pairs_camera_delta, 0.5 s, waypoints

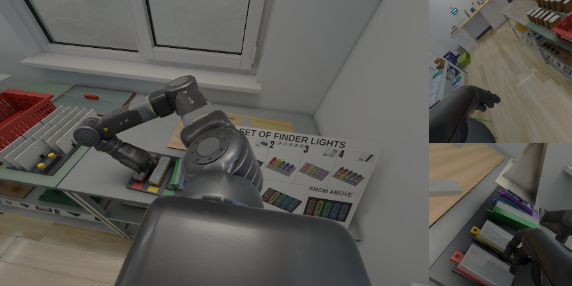R -270 90 663, -2 59 80, 97 19 -12, 27, tips 16 18 106, 16 76 108, 7 44 71, -10 41 63, -22 39 56. L -524 142 -56, -4 68 73, 99 14 -7, 96, tips 15 12 123, 21 -106 124, 4 -106 125, -13 -107 122, -28 -104 102. Base. Head -81 47. Camera 601, 4 -68 -74

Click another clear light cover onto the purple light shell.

R: position x=+42 y=-55 z=+10 rotation rx=-1.2 ry=-11.2 rz=-12.1 thumb thumb_x=+0 thumb_y=+0 thumb_z=+0 index index_x=+0 index_y=+0 index_z=-1 middle middle_x=+0 middle_y=+0 middle_z=+3 ring ring_x=+0 ring_y=-1 ring_z=+3 little little_x=+0 little_y=+0 little_z=+4 | L: position x=+0 y=+0 z=+0 | base forward=+0 left=+0 turn_left=+0.0
